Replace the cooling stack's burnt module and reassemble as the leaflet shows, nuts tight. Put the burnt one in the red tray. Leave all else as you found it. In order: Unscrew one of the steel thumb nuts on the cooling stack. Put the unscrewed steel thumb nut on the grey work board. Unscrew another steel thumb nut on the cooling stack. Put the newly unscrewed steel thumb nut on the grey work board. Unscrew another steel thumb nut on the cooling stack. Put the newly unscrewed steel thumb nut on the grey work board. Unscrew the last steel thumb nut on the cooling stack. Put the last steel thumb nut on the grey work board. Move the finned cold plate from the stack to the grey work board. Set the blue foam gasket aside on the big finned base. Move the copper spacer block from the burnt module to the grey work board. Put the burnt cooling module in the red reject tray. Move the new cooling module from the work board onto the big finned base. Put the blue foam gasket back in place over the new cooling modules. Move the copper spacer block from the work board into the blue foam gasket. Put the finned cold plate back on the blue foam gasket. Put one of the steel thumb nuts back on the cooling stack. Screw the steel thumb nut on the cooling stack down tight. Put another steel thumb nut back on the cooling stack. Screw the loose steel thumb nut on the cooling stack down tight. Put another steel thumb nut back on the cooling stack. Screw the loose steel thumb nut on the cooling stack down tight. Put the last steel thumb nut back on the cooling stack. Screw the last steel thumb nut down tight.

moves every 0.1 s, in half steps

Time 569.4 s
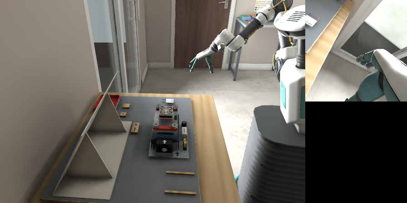C531 R570632548500600500403500524096t515488623i521606624m504606625r487607622l472604602e667548557

R502496498
R502494498
R502486498e501494504
R502476498e502482502
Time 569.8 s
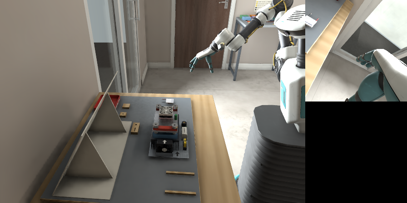C531 R570631548500600500403500524096t515488623i521606624m504606625r487607622l472604602e667547557

R503466495500500502500e500470500
R503462495e498462498
R502454498e497452495
R502448498e498446490
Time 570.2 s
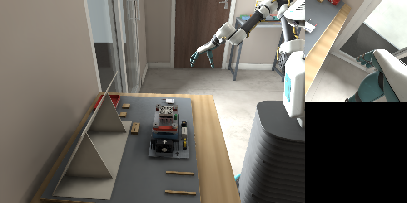C531 R571622548499600500403499524096t515488623i521606624m504606625r487607622l472604602e667538555

R502442498e499442484
R502444498e499446486
R500452498e497452495
R500454498e497454496
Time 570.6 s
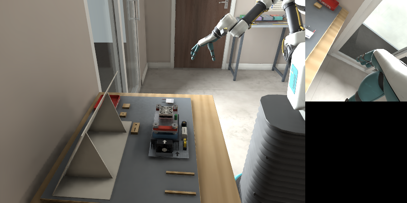C531 R571613548499600500403499524096t515488623i521606624m504606625r487607622l472604602e667526551

R500454498e498454498
R501452496e499452496
R502450498e499452496
R502454498e500456498
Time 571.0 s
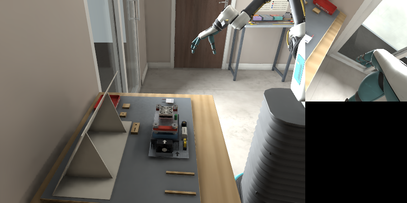C531 R571602548499600500403499524096t515488623i521606624m504606625r487607622l472604602e666515549

R502456498e500458498
R502456498e500460500
R502456498e501460504
R502454498500500502500e503460505
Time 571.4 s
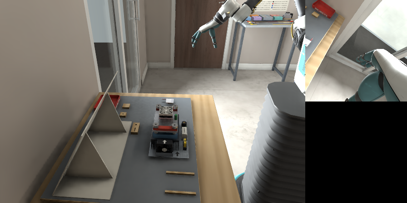C531 R571593548499600500403499524096t515488623i521606624m504606625r487607622l472604602e666505548

R504448497e509460504
R505442497501500504500e515458501
R507440495e516458501
R507442495503500504500e515458503
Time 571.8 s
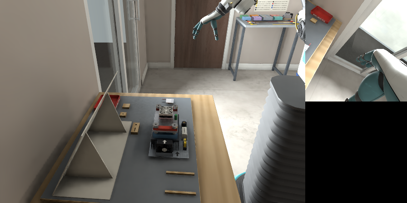C531 R572582548497600500403497524096t515488623i521606624m504606625r487607622l472604602e668496547

R505442495e515458503
R505440497500500502500e515456503
R505442497500500502500e513456504
R505440497501500504500e515456503
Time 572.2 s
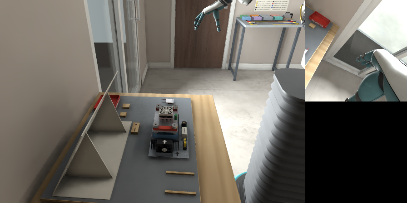C531 R573572548496600501403495524096t515488623i521606624m504606625r487607622l472604602e670486546

R503444495e513460504
R503448495e509460504
R503448495e507458505
R502444498500500502500e509456504
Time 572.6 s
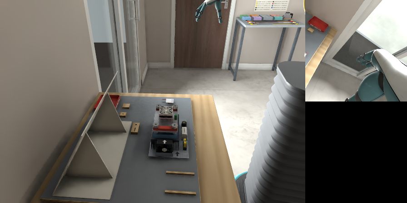C531 R573560547494600501403494524096t515488623i521606624m504606625r487607622l472604602e672476546

R502448498e507458507
R502452498e506462509
R502460498e502464512
R501466496e502470518
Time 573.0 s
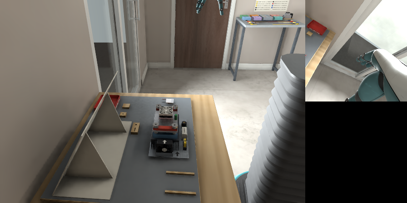C531 R574550548493600501403493524096t515488623i521606624m504606625r487607622l472604602e673467546

R501476496e503482516
R499486496e502492510
hold
hold
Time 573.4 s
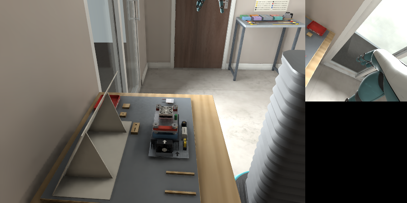C531 R574549547493600501403493524096t515488623i521606624m504606625r487607622l472604602e672464548

hold
hold
hold
R502494498 B500501501
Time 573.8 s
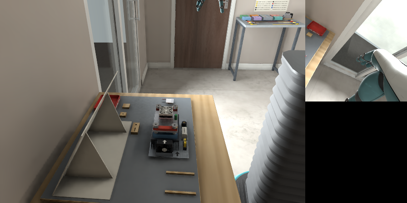C531 R574548547493600501403493524096t515488623i521606624m504606625r487607622l472604602e673464547

B502507506
B504518515
R494496489502500500500 B505530524
R491496484 B507541533
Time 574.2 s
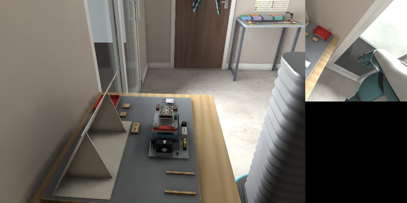C531 R566548535493600501402493519096t515488623i521606624m504606625r487607622l472604602e666463539

B509550540
B510557546
B510562550
B511565553
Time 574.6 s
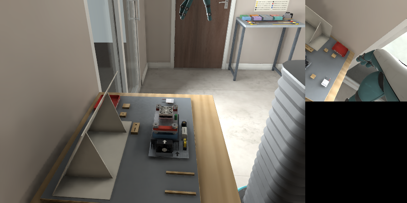C531 R548548500493600501400493507096t515488623i521606624m504606625r487607622l472604602e645463515

B511566553
B510565553
B510562550
B509557546
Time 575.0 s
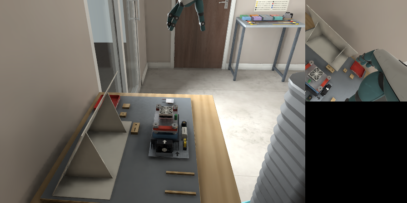C531 R531548448493600500401493490096t515488623i521606624m504606625r487607622l472604602e626464485

B508548539
B507539532
B505528523
B503518514
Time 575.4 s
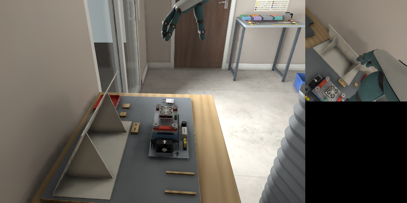C531 R526548421493600499402493481096t515488623i521606624m504606625r487607622l472604602e617464465

hold
hold
hold
hold
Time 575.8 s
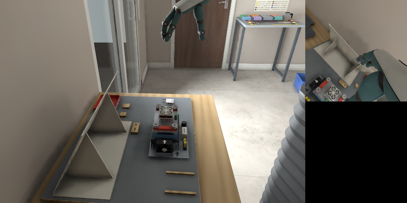C531 R526548422493600498402493481096t515488623i521606624m504606625r487607622l472604602e616464463

hold
hold
hold
hold
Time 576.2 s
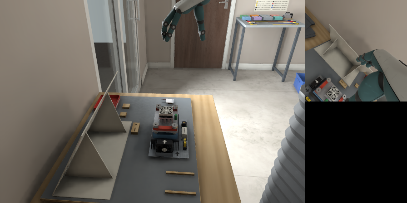C531 R526548421493600499402493481096t515488623i521606624m504606625r487607622l472604602e616463462

hold
hold
hold
hold
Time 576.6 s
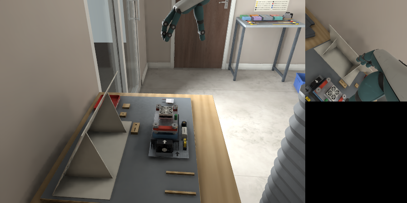C531 R526548422493600499402493481096t515488623i521606624m504606625r487607622l472604602e616464463

R500496498
R498494502500500502500
R495490507501500504500
R492488512499500506500
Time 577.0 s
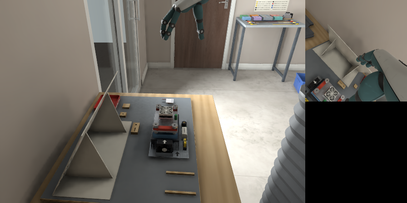C531 R525547423491600499402491481096t515488623i521606624m504606625r487607622l472604602e616465464

R491486516499500506500
R490486520499500506500
R486482523500500508500
R485482527500500510500
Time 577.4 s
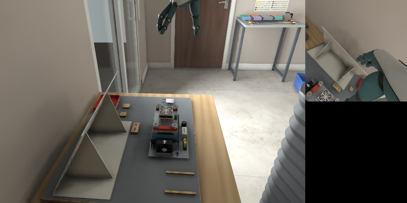C531 R522545427487599498403487481096t515488623i521606624m504606625r487607622l472604602e617469471

R484482532500502510500
R483482536500502510500
R482482540500502512500
R482484544500504512500
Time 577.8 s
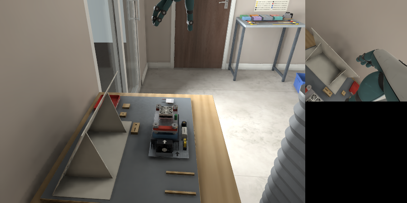C531 R518541436478598498404478482096t515488623i521606624m504606625r487607622l472604602e619477481

R481486549500504512500
R482488553500506512500
R482492555502506512500
R483498556502508512500
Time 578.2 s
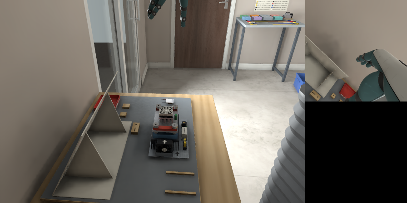C531 R513540448470595500406470486096t515488623i521606624m504606625r487607622l472604602e621490491

R483502558500508512500
R484510560500510510500
R484516560500510508500
R487522558501510506500
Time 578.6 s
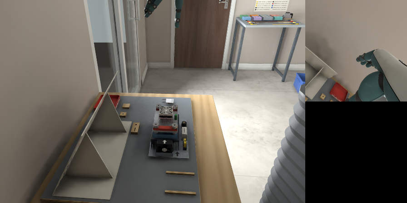C531 R509542462463593501407463493096t515488623i521606624m504606625r487607622l472604602e622508499

R487528556501512506500
R488534551501512504500
R489542547498512502500
R490550541498510500500
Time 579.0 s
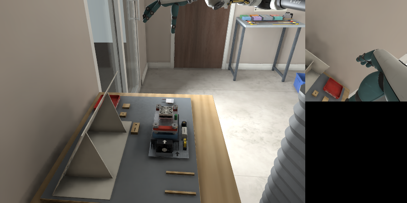C531 R507551473461592504408461501096t515488623i521606624m504606625r487607622l472604602e622529503

R491556535500510498500e488614490
R493562526499510496500e488606480
R493564518499510494500
R494568511499510494500
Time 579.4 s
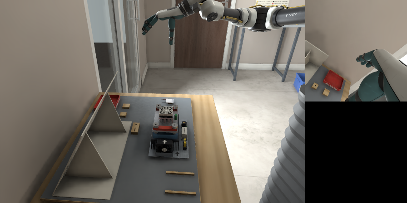C531 R506564479465593505407464508096t515488623i521606624m504606625r487607622l472604602e619552499

R495566505498510492500
R496568499500508490500
R495564493500506488500
R495564487500506488500
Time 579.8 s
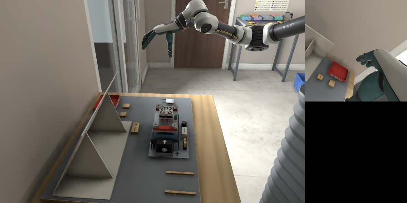C531 R505577479471595506405470512096t515488623i521606624m504606625r487607622l472604602e615570490

R496562478497506486500
R498560470497504486500
R499554464497500486500
R500552459497500486500
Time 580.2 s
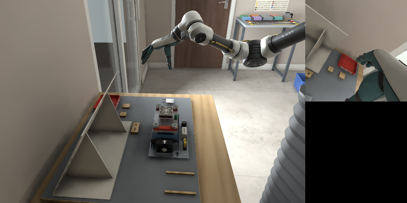C531 R504592473482598504403482515096t515488623i521606624m504606625r487607622l472604602e610583477

R500544457497498486500
R501542455499498486500
R501534455500496488500
R502530457498496488500
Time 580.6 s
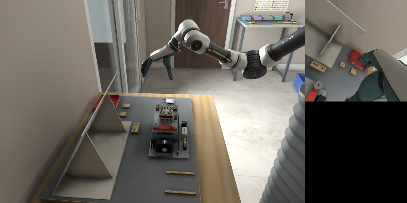C531 R505601464491600502401491514096t515488623i521606624m504606625r487607622l472604602e605590465

R502526459498496490500
R505522462498496492500
R505516464498496492500
R502510471499498494500
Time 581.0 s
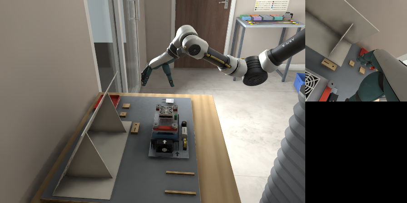C531 R505606456498600501401498511096t515488623i521606624m504606625r487607622l472604602e602594457

R503508475499498494500
R502506481499498496500
R502502489
R503498495
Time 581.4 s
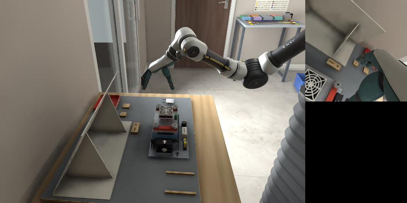C531 R505608453500600500401500510096t515488623i521606624m504606625r487607622l472604602e601595453

hold
hold
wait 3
R503494495
R503492495
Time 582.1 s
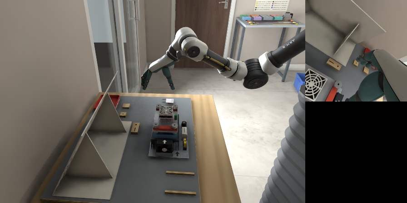C531 R505608453500600500401500510096t515488623i521606624m504606625r487607622l472604602e601595453

hold
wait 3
Ri501500500r500492501l500499501
Ri502500500m501500500r500462496l502480507
Rm502500500r502437471l505448499
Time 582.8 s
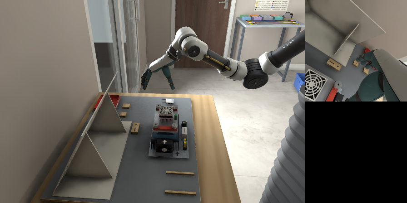C531 R505607453500600500401500510096t515488623i522605624m504606625r487594623l472600605e601595453

Ri502500500m502500500r502445450l507437471
Rr502472451l505457452
Rr501495472
Rl501500484
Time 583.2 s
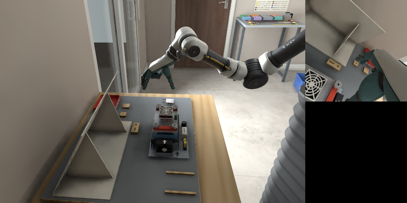C531 R505607453500600500401500510096t515488623i524605624m506606625r490540570l478538565e601595453

Rr500501497l501500498
R504506497t500511501i500485501m500488500r500500498l500501497
R504520497t500512501l500501497
R504538497t500513501i500487500m500488500
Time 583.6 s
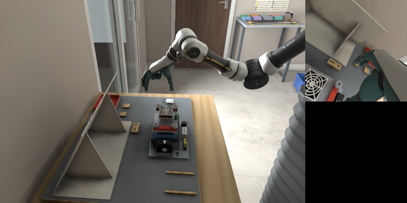C531 R506609453500600500401500510084t515496624i524593626m506597625r490540566l478539560e602596452

R504550497t500512500i500490500m500488500
R504548499t500513500i500488500m500488500
R502538500500500500500t500512500i500488500m500488500
R502524498t500511500i500489500m500488500
